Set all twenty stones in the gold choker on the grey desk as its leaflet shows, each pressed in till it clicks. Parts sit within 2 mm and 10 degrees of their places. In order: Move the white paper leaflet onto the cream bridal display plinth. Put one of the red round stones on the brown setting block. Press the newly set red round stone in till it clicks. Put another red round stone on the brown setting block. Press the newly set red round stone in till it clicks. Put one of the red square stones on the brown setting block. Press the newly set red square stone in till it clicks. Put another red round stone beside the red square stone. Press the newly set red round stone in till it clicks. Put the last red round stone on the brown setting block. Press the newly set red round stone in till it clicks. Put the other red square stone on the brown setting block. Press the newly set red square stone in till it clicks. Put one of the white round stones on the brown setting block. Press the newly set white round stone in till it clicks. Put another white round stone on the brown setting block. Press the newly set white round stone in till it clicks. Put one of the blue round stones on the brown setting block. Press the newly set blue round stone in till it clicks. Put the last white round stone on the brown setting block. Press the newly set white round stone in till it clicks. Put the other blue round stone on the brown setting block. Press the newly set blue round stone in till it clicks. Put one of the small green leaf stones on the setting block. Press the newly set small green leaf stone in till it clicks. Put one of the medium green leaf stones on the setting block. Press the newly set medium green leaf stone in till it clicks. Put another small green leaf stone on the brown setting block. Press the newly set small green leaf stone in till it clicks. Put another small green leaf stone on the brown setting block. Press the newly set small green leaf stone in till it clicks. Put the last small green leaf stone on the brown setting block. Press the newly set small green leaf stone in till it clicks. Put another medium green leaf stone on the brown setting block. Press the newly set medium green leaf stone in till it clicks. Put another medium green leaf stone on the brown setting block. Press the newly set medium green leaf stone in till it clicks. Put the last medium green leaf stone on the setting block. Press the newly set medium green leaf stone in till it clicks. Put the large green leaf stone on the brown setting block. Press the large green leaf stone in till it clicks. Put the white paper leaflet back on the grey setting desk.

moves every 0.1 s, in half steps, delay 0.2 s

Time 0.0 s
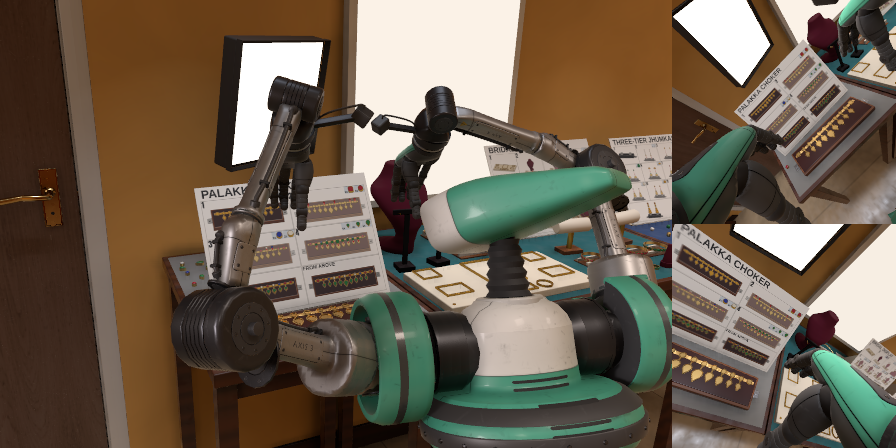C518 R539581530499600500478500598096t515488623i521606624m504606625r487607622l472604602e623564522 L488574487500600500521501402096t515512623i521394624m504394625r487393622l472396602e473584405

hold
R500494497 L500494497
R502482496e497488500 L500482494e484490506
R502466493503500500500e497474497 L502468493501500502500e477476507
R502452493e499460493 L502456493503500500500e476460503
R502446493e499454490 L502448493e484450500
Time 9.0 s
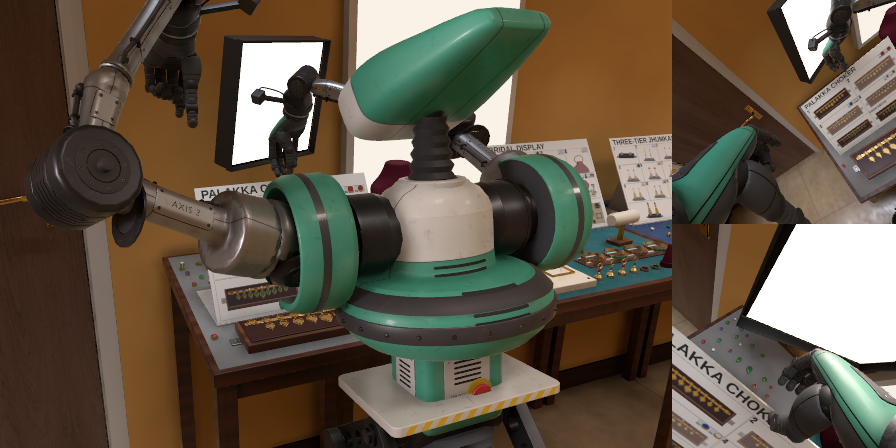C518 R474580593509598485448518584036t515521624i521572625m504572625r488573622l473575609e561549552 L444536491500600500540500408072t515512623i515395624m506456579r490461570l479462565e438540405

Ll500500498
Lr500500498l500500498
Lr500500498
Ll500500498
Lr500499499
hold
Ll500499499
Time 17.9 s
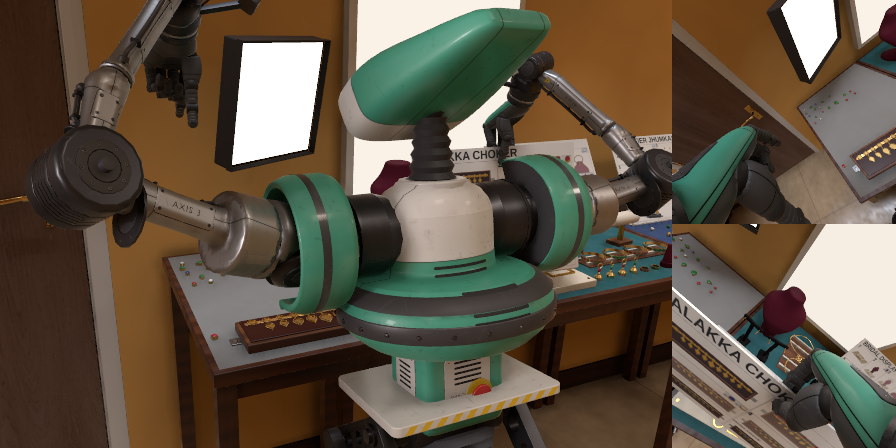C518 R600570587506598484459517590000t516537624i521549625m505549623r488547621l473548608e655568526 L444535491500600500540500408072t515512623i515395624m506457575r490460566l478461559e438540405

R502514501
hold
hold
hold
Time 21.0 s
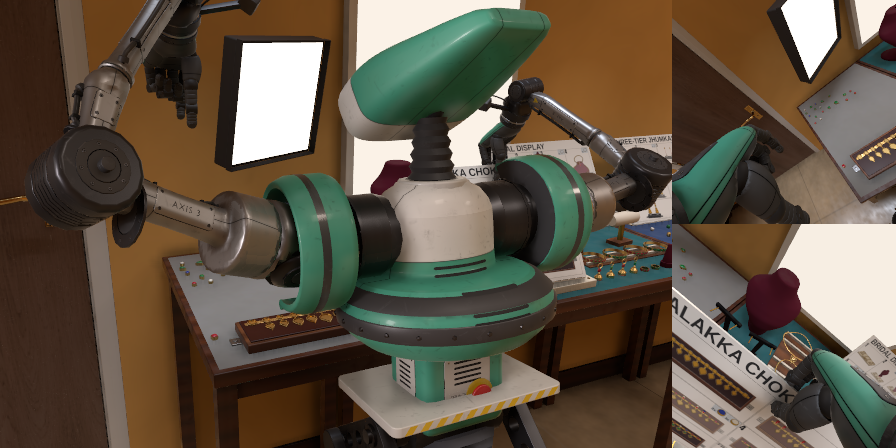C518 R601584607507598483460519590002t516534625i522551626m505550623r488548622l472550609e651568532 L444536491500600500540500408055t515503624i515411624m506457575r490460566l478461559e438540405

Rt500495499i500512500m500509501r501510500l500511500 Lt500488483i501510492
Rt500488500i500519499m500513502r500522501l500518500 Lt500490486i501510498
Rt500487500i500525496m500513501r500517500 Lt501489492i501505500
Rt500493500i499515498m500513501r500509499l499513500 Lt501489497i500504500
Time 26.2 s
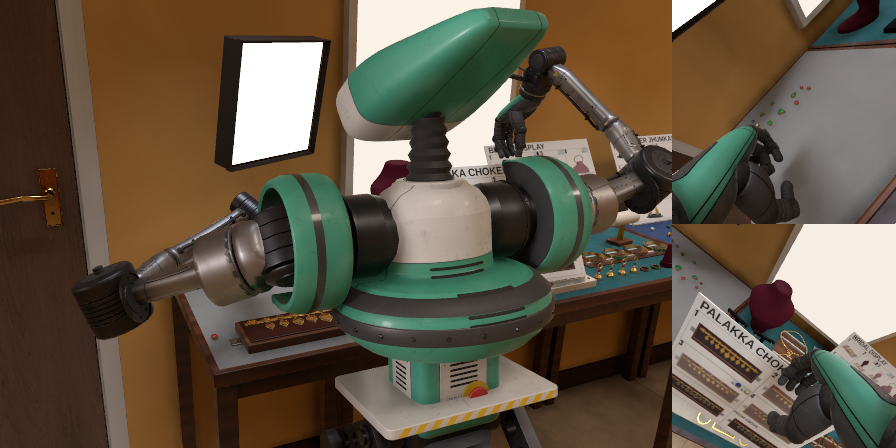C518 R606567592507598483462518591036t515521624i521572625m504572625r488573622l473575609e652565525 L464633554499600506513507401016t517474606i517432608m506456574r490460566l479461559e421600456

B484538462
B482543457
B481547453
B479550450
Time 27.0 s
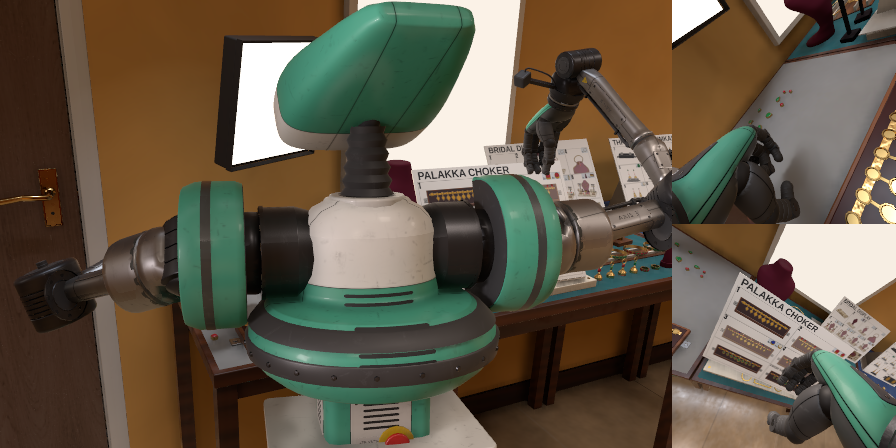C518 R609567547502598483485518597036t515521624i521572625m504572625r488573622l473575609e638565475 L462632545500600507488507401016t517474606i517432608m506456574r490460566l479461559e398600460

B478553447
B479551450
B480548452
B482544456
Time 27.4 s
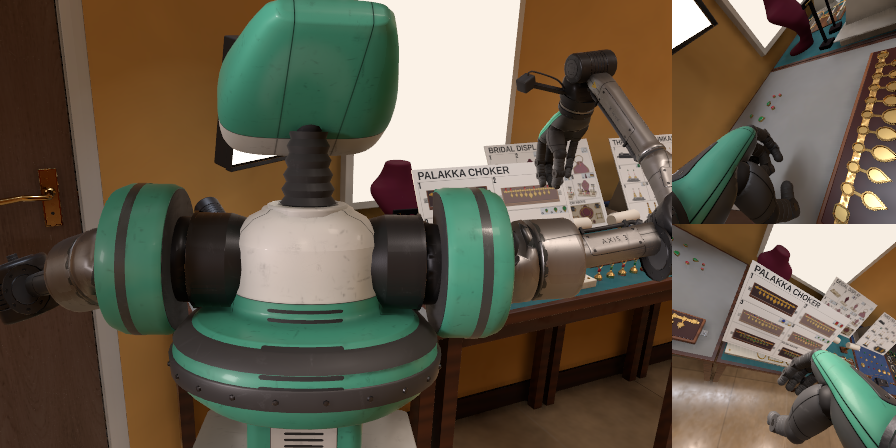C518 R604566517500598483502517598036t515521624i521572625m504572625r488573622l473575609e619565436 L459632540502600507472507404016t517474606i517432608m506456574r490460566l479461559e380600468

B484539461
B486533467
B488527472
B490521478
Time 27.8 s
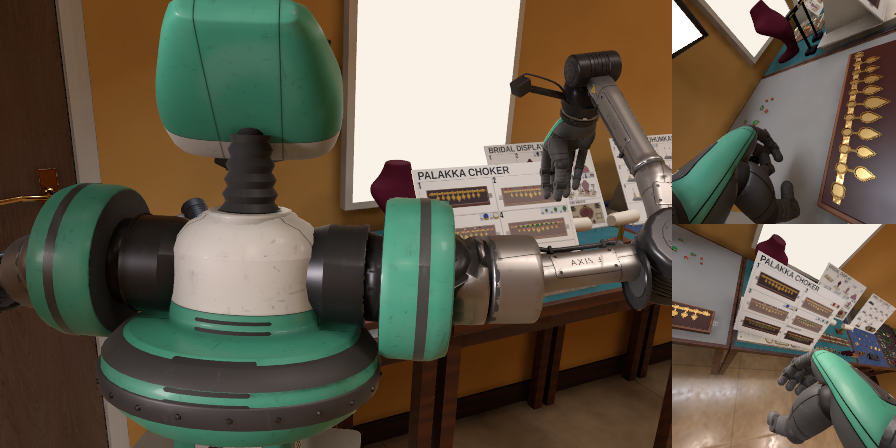C518 R598566499498598483512517598036t515521624i521572625m504572625r488573622l473575609e607565420 L457632537503600507462507408016t517474606i517432608m506456574r490460566l479461559e372600473

B493515485
B496508492
B499505495
B500509491
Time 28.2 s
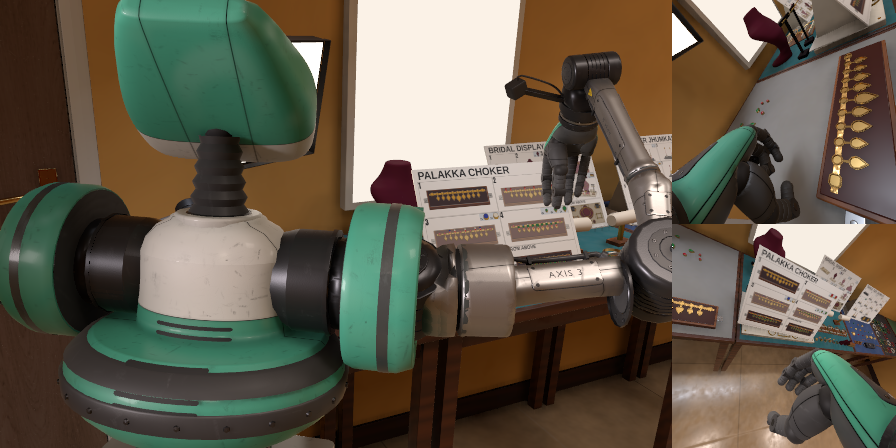C518 R595566489497598483518517597036t515521624i521572625m504572625r488573622l473575609e597565408 L456632535503600506457507410016t517474606i517432608m506456574r490460566l479461559e366600477

B500519481
B500529471
B500537462
B500545454
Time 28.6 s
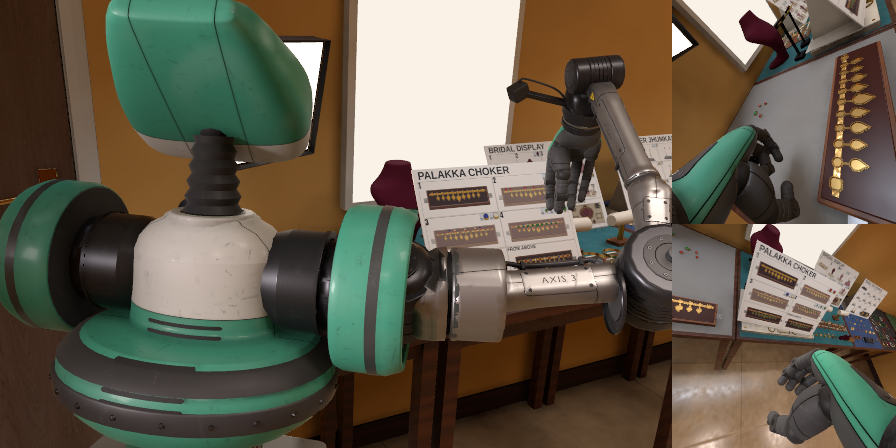C518 R593567484495598483523518596036t515521624i521572625m504572625r488573622l473575609e590565402 L457632537503600506452507413016t517474606i517432608m506456574r490460566l479461559e363600483

B500552447
B501557441
B501561437
B501564434
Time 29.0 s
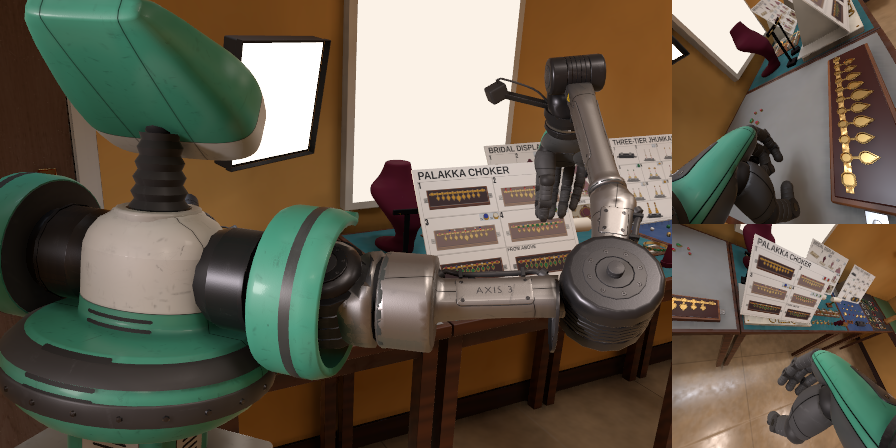C518 R582567469493598484537518591036t515521624i521572625m504572625r488573622l473575609e568565389 L455632542504600506440507421016t517474606i517432608m506456574r490460566l479461559e355600502

B501565433
B501564434
B501562437
B501558441
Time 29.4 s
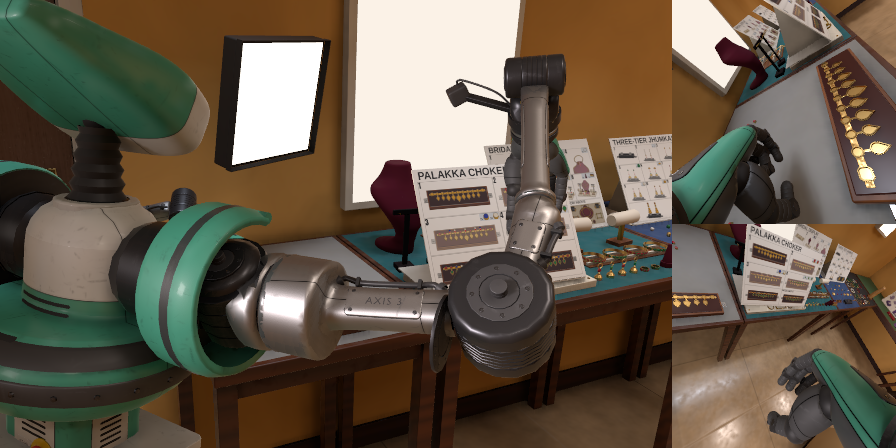C518 R568566454491598485551517584036t515521624i521572625m504572625r488573622l473575609e545565379 L455632547505600505427507432016t517474606i517432608m506456574r490460566l479461559e350600522

B500552447
B500545454
B500537461
B500529470
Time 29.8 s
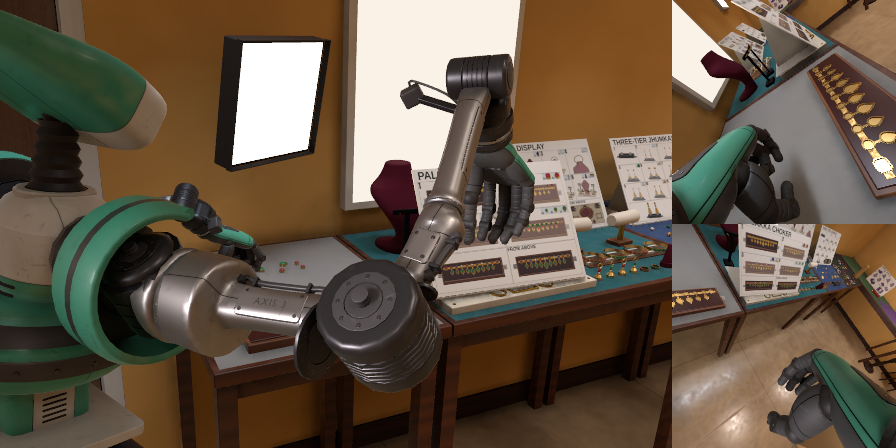C518 R550566442489598487566517574036t515521624i521572625m504572625r488573622l473575609e510565371 L455632553506600504416507446016t517474606i517432608m506456574r490460566l479461559e348600550

B499519480
B499509491
hold
hold
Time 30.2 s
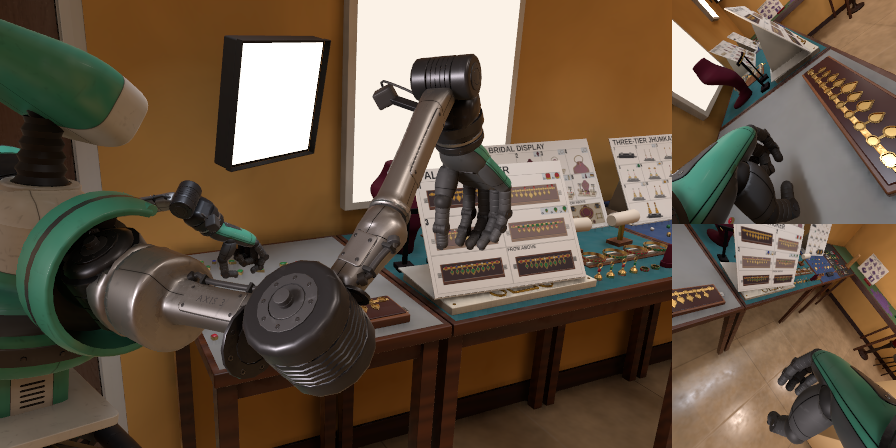C518 R544566438488598487570518569036t515521624i521572625m504572625r488573622l473575609e499565369 L456633555506600503413507451016t517474606i517432608m506456574r490460566l479461559e349600558

hold
hold
hold
hold
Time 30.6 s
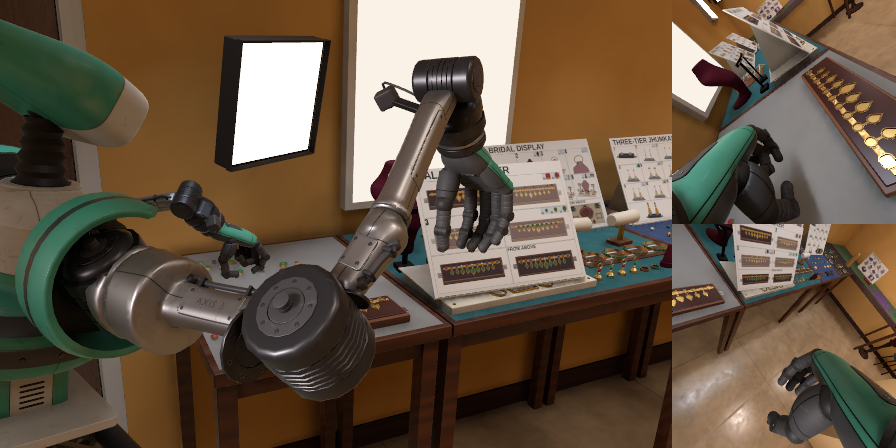C518 R544567438487598488570518569036t515521624i521572625m504572625r488573622l473575609e499565369 L456632555506600504413507451016t517474606i517432608m506456574r490460566l479461559e349600558

hold
L507504512500498500500t500501500i500499500
L515510529500494500500
L530518555500486500500
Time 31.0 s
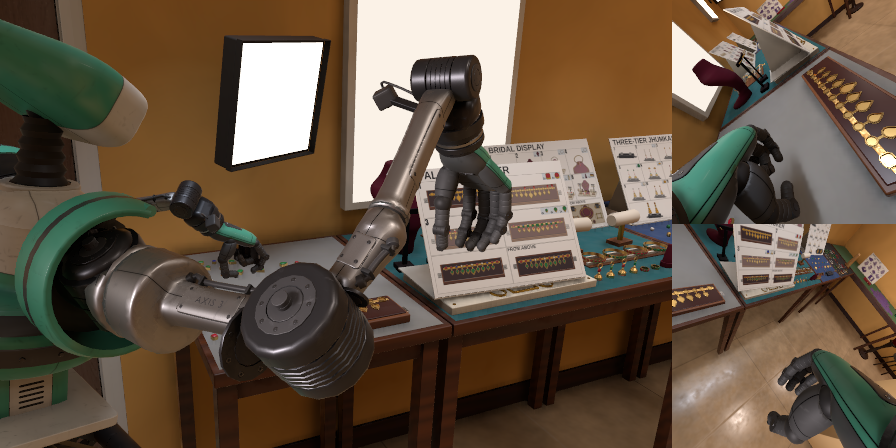C518 R544567438487598488570518569036t515521624i521572625m504572625r488573622l473575609e499565370 L456632555506600504413507451016t517474606i517432608m506456574r490460566l479461559e349600558

L542526579500480500500
L552532596500478500500
L557534605502476499500
L559532609502474499500
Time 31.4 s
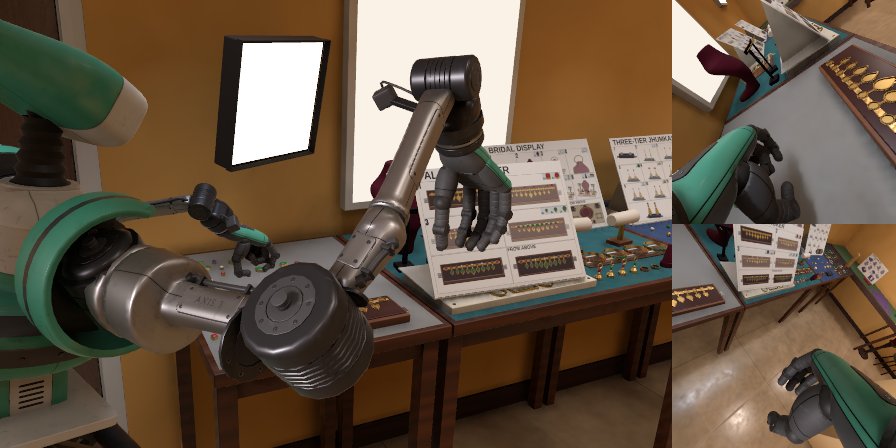C518 R544566438488598488570518569036t515521624i521572625m504572625r488573622l473575609e499565370 L464638571505600504420506440017t517475606i517431608m506456574r490460566l479461559e357603558

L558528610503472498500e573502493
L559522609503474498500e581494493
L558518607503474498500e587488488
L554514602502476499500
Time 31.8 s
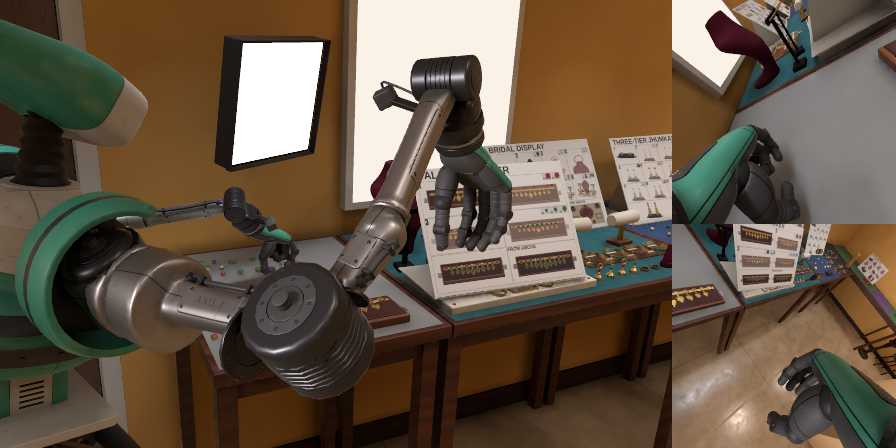C518 R544566438488598488570518569036t515521624i521572625m504572625r488573622l473575609e499565370 L475644593504600505432506427017t517475606i517431608m506456574r490460566l479461559e372604557

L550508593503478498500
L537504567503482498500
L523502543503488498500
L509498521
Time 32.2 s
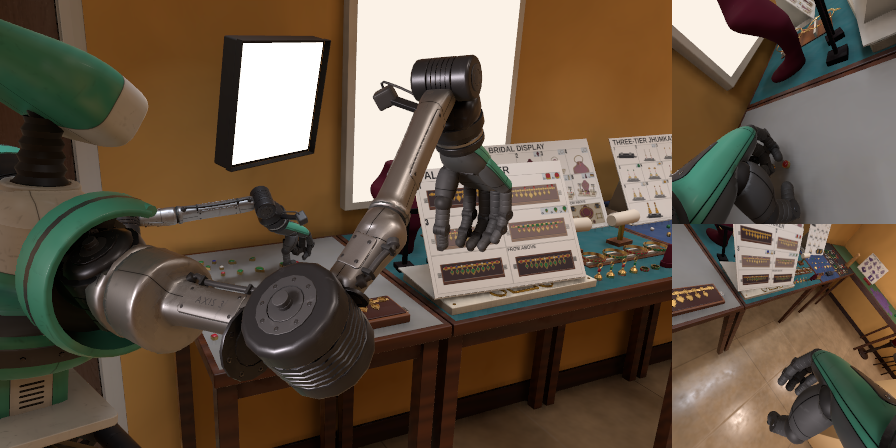C518 R544567438488598488570518569036t515521624i521572625m504572625r488573622l473575609e499565369 L484647611504600505443506418017t517475606i517431608m506456574r490460566l479461559e387601555

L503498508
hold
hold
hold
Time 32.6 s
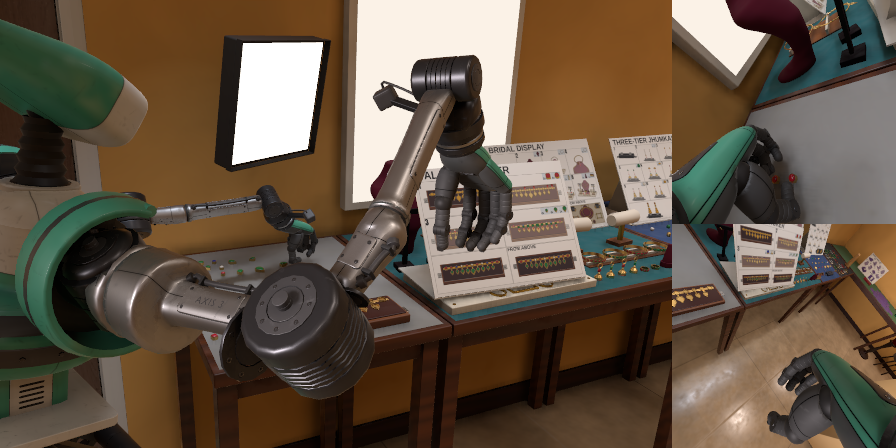C518 R544567438488598488570518569036t515521624i521572625m504572625r488573622l473575609e499565370 L486647615504600506446507416017t517475606i517431608m506456574r490460566l479461559e394599553

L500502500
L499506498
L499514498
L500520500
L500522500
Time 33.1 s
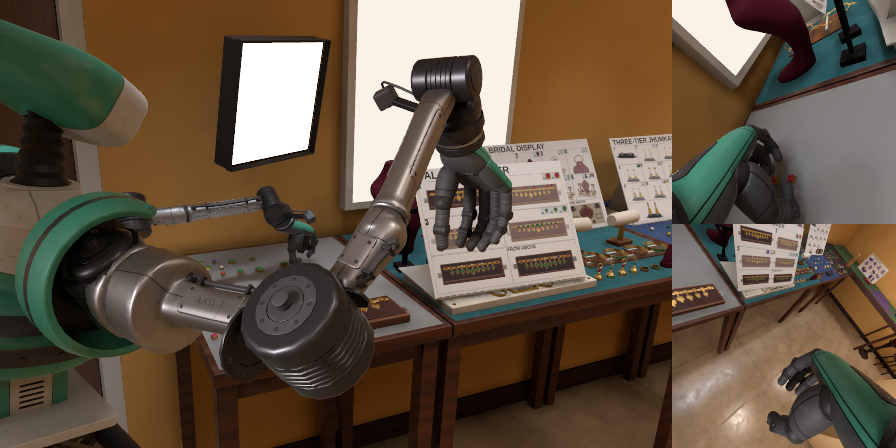C518 R544567438487598488570518569036t515521624i521572625m504572625r488573622l473575609e499565369 L486647615504600507446508416017t517475606i517431608m506456574r490460566l479461559e394599553

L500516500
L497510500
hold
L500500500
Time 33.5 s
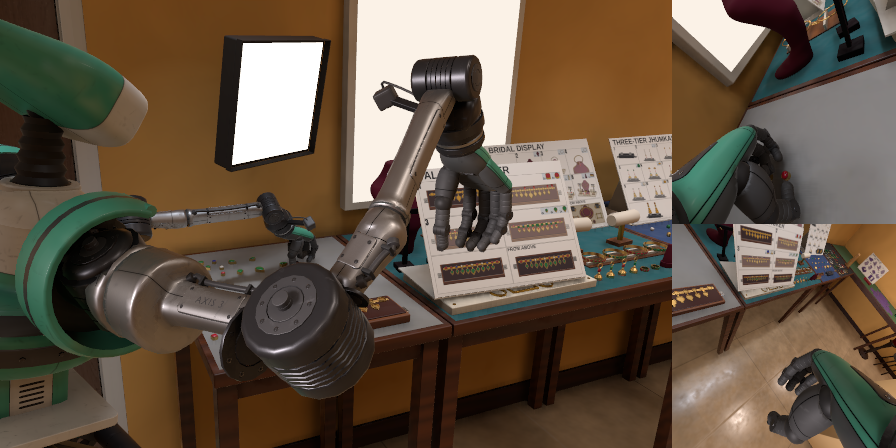C518 R544567438487598488570518569036t515521624i521572625m504572625r488573622l473575609e499565370 L486651615504600507446508416017t517475606i517431608m506456574r490460566l479461559e394600552

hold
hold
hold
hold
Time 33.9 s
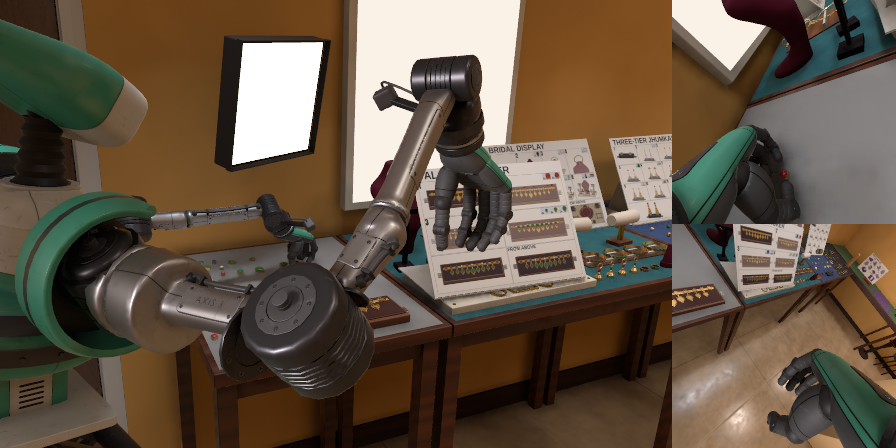C518 R544567438487598488570518569036t515521624i521572625m504572625r488573622l473575609e499565370 L486652615504600507446508416017t517475606i517431608m506456574r490460566l479461559e394600552

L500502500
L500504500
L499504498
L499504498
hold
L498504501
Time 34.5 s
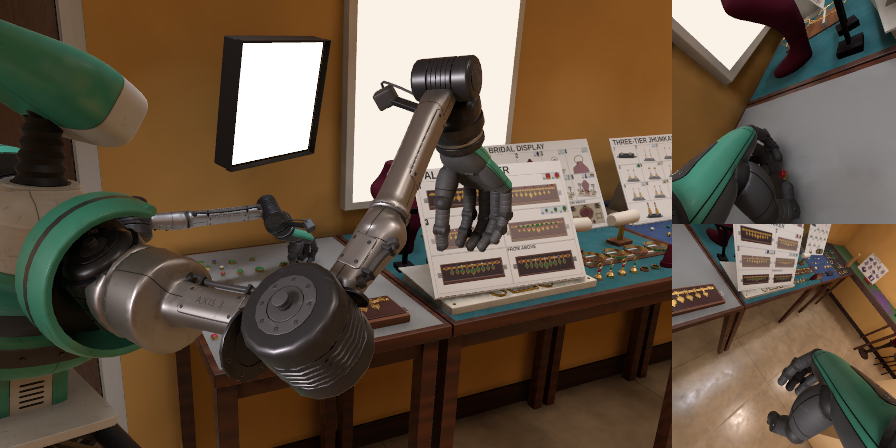C518 R544567438487598488570518569036t515521624i521572625m504572625r488573622l473575609e499565370 L486653615504600507446508416017t517475606i517431608m506456574r490460566l479461559e394601552

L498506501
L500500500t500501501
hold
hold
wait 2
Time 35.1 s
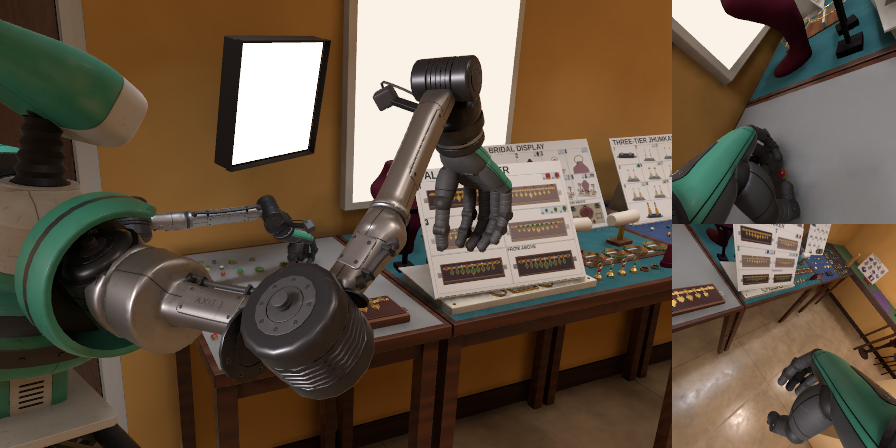C518 R544567438487598488570518569036t515521624i521572625m504572625r488573622l473575609e499565369 L486653615504600507446508416017t517475606i517431608m506456574r490460566l479461559e394601552

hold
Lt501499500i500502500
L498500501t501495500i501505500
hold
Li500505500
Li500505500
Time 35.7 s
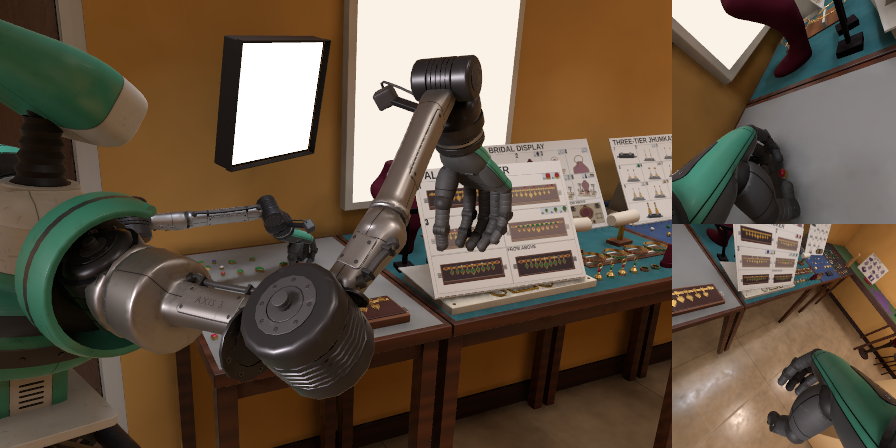C518 R544567438487598488570518569036t515521624i521572625m504572625r488573622l473575609e499565370 L486653615504600507446508416013t517473606i518434608m506456574r490460566l479461559e394601552

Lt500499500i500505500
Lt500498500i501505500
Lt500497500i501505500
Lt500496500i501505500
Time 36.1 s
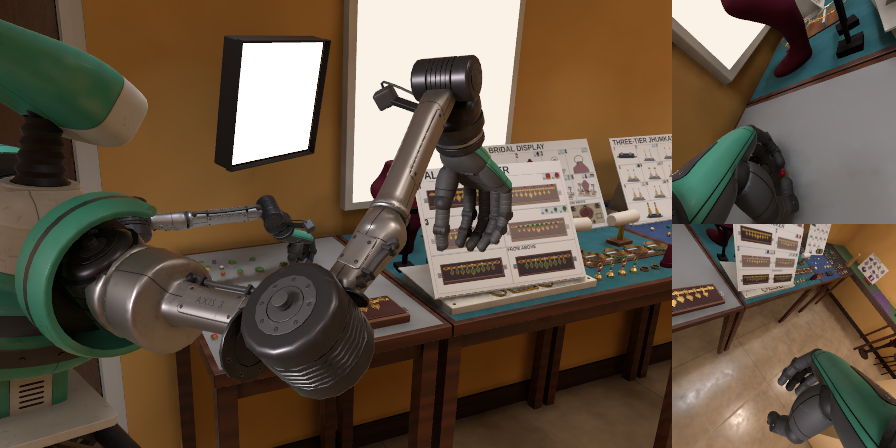C518 R544567438487598488570518569036t515521624i521572625m504572625r488573622l473575609e499565370 L486653615504600507446508416007t518470606i518439608m506457574r490460566l479461559e394601552

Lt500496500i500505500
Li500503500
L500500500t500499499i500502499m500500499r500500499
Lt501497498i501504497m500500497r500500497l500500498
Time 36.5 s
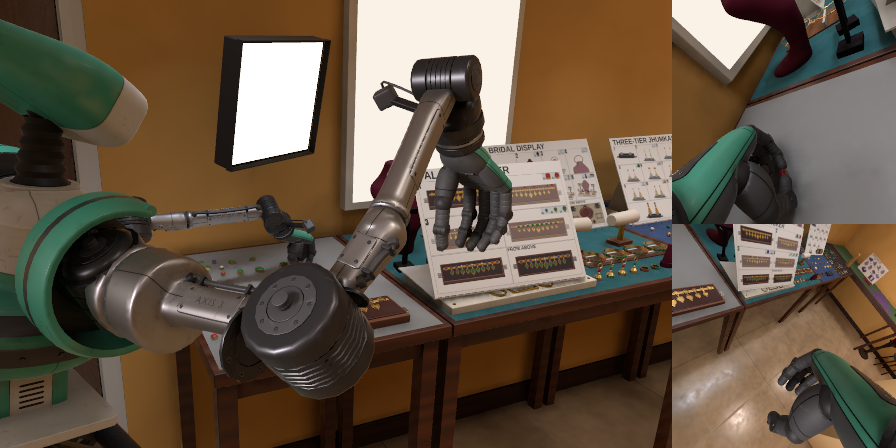C518 R544567438487598488570518569036t515521624i521572625m504572625r488573622l473575609e499565370 L486653615504600507446508416002t517467607i518444609m506457574r490460566l479461559e394601552

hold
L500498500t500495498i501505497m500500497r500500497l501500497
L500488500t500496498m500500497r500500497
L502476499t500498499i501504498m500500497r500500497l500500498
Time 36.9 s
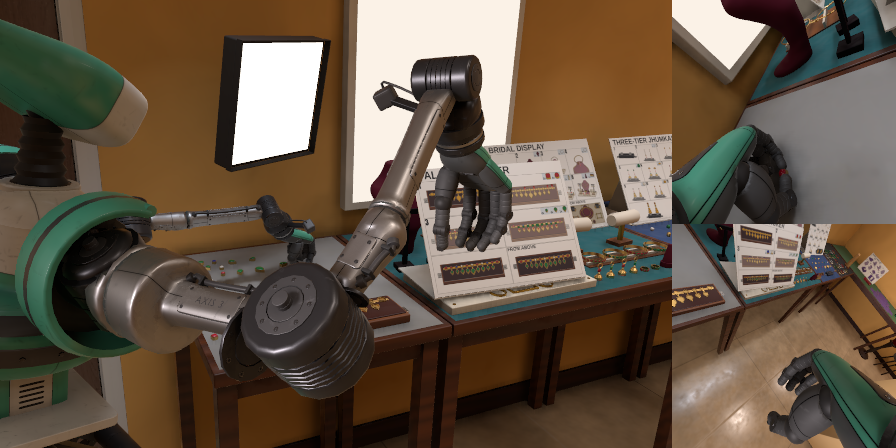C518 R544567438487598488570518569036t515521624i521572625m504572625r488573622l473575609e499565370 L486653615504600507446508416001t518466606i519444608m506456571r490460563l479461557e394601552

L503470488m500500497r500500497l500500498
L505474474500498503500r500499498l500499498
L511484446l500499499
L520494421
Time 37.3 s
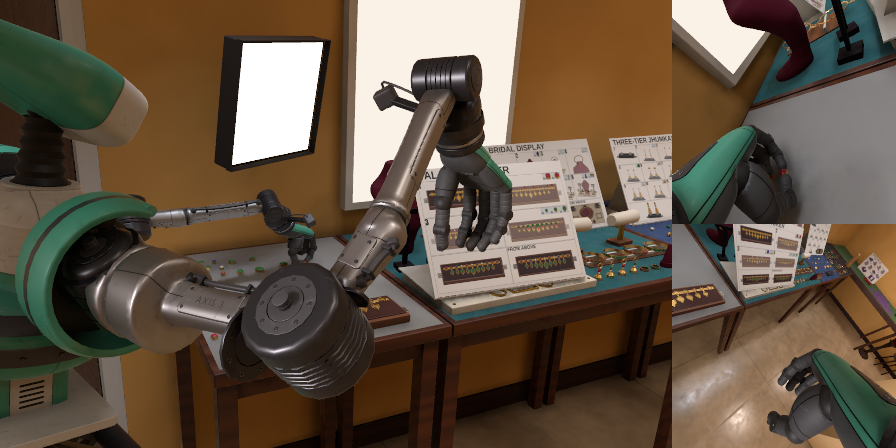C518 R544567438487598488570518569036t515521624i521572625m504572625r488573622l473575609e499565370 L486648612504600507446508416001t518466607i519444608m506456568r490460560l479460554e393600553

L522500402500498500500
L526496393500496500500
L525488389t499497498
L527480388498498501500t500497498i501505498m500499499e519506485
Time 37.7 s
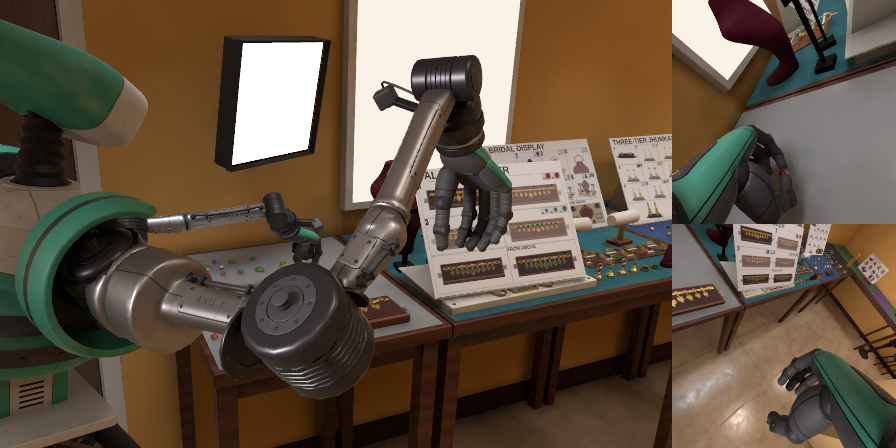C518 R544567438487598488570518569036t515521624i521572625m504572625r488573622l473575609e499565370 L491647597504600507447508415001t518466607i519444608m506456567r490459559l479460554e392603552

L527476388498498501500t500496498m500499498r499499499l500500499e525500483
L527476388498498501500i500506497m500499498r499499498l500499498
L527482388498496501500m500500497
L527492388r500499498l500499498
